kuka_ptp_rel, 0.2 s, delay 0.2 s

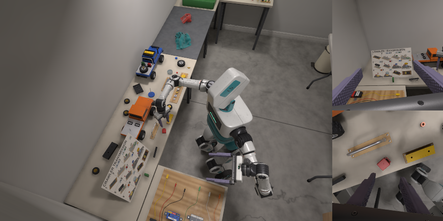R joints 81 44 -71 98 -89 99 121, 469 -195 930, -4 12 -99, -92 -38 -1, 60. L joints 13 76 59 117 -68 87 6, 364 366 1307, 82 -48 -30, -50 -86 1, 128. Torso joints 330. Base. Camera 634 659 2441, -12 -54 -84, -95 32 -7

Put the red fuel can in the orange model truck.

R: PTP_REL {A1 -6.59, A2 5.87, A3 3.37, A4 0.33, A5 5.47, A6 -9.02, A7 1.20}
